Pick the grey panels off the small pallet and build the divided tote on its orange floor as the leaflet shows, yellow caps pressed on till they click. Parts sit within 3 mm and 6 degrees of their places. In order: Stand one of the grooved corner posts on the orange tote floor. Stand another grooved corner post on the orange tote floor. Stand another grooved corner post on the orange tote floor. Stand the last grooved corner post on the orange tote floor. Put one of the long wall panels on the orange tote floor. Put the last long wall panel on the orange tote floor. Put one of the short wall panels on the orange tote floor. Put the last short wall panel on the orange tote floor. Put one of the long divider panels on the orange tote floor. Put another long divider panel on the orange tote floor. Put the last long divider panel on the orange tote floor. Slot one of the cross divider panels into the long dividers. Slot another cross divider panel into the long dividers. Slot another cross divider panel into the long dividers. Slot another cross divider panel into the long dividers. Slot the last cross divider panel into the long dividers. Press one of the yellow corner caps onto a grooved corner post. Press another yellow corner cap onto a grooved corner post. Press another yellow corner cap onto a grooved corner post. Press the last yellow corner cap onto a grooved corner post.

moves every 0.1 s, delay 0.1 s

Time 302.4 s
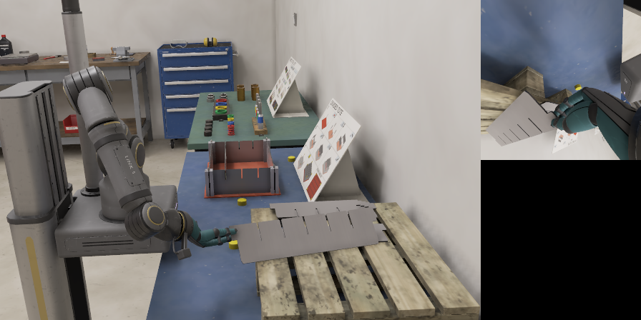C519 R495630499596500528480570569000t513535604i520546605m505546606e421550512

R506491483532500510500
R506493482533500510500i499492497m500490494
R507494481533500509500
R507496481531500509500e505533477
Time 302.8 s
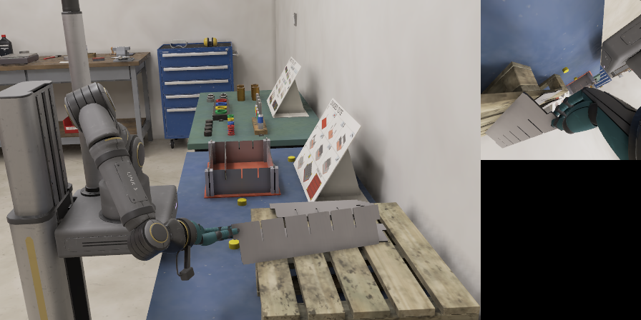C519 R496627493596500528473534590000t512535605i520545605m507546606e424561502

R506497482529500508500
R505499486523500507500
R504500489517501505500
R503501494510501503500
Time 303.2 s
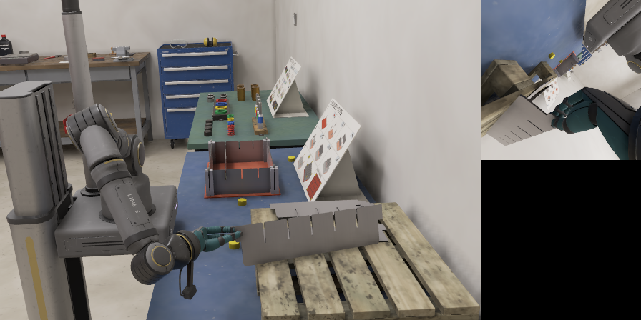C519 R498626488596500529471507595000t512535605i520545605m508546605e426568497

R502501497
Rt504517493i498494498
hold
hold
R502501498t504518492m497489494
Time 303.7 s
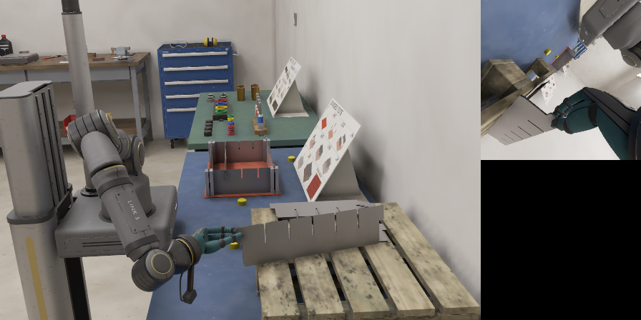C519 R498626487596500528472500596000t512535605i520545605m508546605e426571496

R503501496
R503501494
R503501494t503514495i499495498m497490495
Rt501505499i500498500m499497499
